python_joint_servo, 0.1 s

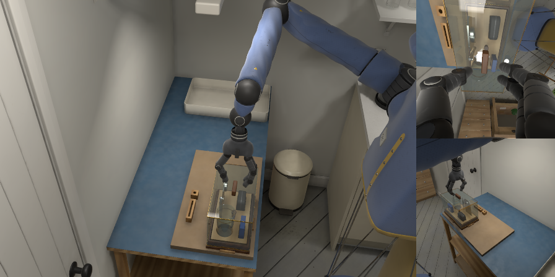R joints 110 27 -110 118 -60 11 0, 645 15 283, -2 20 -98, -100 -2 2, 54, tips 0 -40 176, 15 37 178, -15 38 178. Torso joints 808. Base. Camera 577 1145 1463, 12 -75 -66, -99 -17 2
arm.servo_j([1.920, 0.470, -1.928, 2.055, -1.051, 0.200, 0.005])
arm.gripper.move(0.054)
arm.move_thumb(0.000, -0.040, 0.176)
arm.move_index(0.015, 0.037, 0.178)
arm.move_middle(-0.015, 0.038, 0.178)
torso.move(0.808)
base.move(0.000, 0.000, 0.000)

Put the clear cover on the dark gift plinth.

arm.servo_j([1.969, 0.492, -1.888, 2.086, -1.086, 0.256, 0.029])
arm.gripper.move(0.060)
arm.move_thumb(0.000, -0.042, 0.176)
arm.move_index(0.015, 0.040, 0.178)
arm.move_middle(-0.015, 0.040, 0.178)
